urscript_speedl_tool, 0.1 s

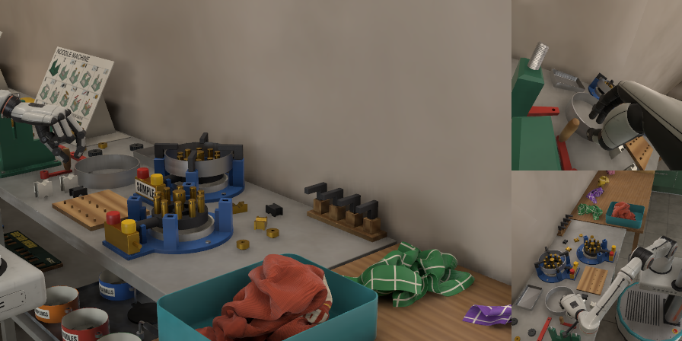R -536 640 2122, 39 92 -1, 92 -39 -5, 20, tips 21 46 177, 34 87 178, 9 87 178, -15 57 94, -30 55 84. Base. Camera 1513, 0 31 95, 100 1 0

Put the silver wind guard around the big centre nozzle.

speedl(in_tool([-0.003, 0.003, 0.007, 0.00, 0.00, 0.00]), a=5)
rq_move(218)
set_thumb([0.000, 0.000, 0.000])
set_index([0.000, 0.000, 0.000])
set_middle([0.000, 0.000, 0.000])
set_ring([0.000, 0.000, 0.000])
set_little([0.000, 0.000, 0.000])
set_base([0.000, 0.000, 0.00])
